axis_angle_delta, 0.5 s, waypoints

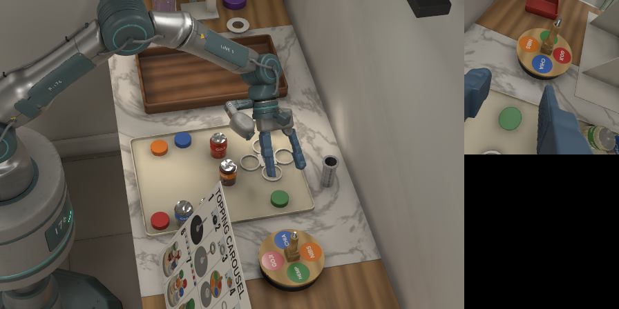R 667 174 153, 30 -61 -73, -87 -49 5, 60. Base. Camera 806 -996 1589, -13 63 -76, 97 23 3

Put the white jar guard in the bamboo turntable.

position: -4.7 10.7 -3.0; rotation: -0.34 0.77 -0.54 2.7
base: 0.0 0.0 0.0
